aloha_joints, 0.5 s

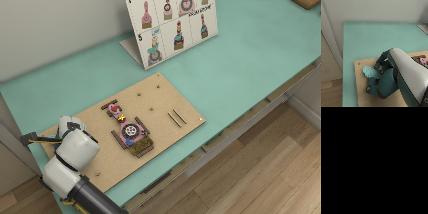R joints 47 -11 62 -24 -61 61, 723 -144 13, 32 32 -89, 71 -70 1, 13, tips 18 26 108, 18 63 109, 6 44 65, -10 42 59, -22 41 53. Torso joints 272. Base. Camera 343 -71 670, 29 -48 -83, -76 -64 10
[0.818, -0.199, 1.077, -0.422, -1.060, 1.070, 0.13, 0.018, 0.026, 0.108, 0.018, 0.063, 0.109, 0.006, 0.044, 0.065, -0.010, 0.042, 0.059, -0.022, 0.041, 0.053, 0.272, 0.000, 0.000, 0.000]

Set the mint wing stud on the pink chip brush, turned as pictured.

[0.741, -0.054, 1.446, -0.080, -1.301, 0.748, 0.00, 0.017, 0.031, 0.105, 0.020, 0.052, 0.104, 0.006, 0.045, 0.064, -0.010, 0.042, 0.057, -0.022, 0.042, 0.052, 0.272, 0.000, 0.000, 0.000]
